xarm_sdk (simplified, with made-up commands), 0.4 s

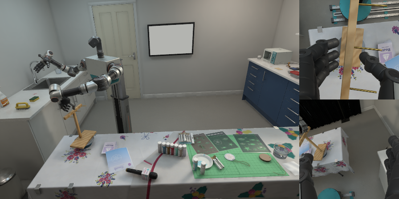R 454 -490 614, 68 59 -44, 55 -80 -21, 126, tips 0 -75 145, 23 74 147, 0 74 147, -23 74 147. L 566 187 396, -40 -19 -90, -47 88 3, 35, tips 0 27 145, 23 -26 147, 0 -25 147, -23 -26 147. Base. Camera 1142 1556 1081, -68 -59 -44, -63 77 -5
right.set_servo_cartesian([453.7, -490.4, 613.8, -154.0, -61.0, 11.5])
right.set_gripper_position(850)
right.move_thumb(0.0, -75.3, 145.1)
right.move_index(23.0, 73.6, 146.7)
right.move_middle(0.0, 73.6, 146.7)
right.move_ring(-23.0, 73.6, 146.7)
left.set_servo_cartesian([566.4, 187.4, 396.0, 178.4, -26.4, -151.3])
left.set_gripper_position(237)
left.move_thumb(0.0, 27.4, 145.3)
left.move_index(23.0, -25.6, 147.2)
left.move_middle(0.0, -25.5, 146.8)
left.move_ring(-23.0, -25.9, 147.3)
base.move(0.0, 0.0, 0.0)

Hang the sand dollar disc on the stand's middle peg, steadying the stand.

right.set_servo_cartesian([453.4, -490.6, 614.0, -154.0, -61.0, 11.5])
left.set_servo_cartesian([566.4, 187.3, 453.3, 178.3, -26.4, -151.2])
left.set_gripper_position(242)
left.move_thumb(0.0, 28.4, 145.2)
left.move_index(23.0, -25.9, 147.1)
left.move_middle(0.0, -25.9, 146.7)
left.move_ring(-23.0, -26.2, 147.2)
base.move(-0.2, 0.1, 0.0)
